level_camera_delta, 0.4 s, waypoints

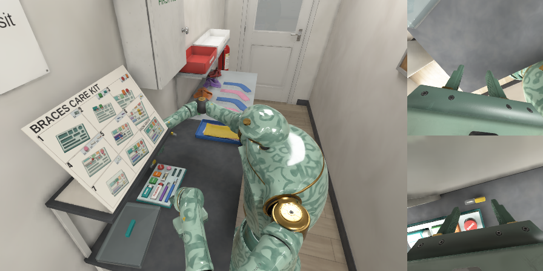R -276 832 892, -24 97 7, 28 0 96, 72. L -40 764 411, 2 100 2, 84 -2 53, 50. Base. Camera 887, 0 60 80, 100 0 0

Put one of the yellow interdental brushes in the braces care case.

R489533503500499500500 L500500500 B500500500
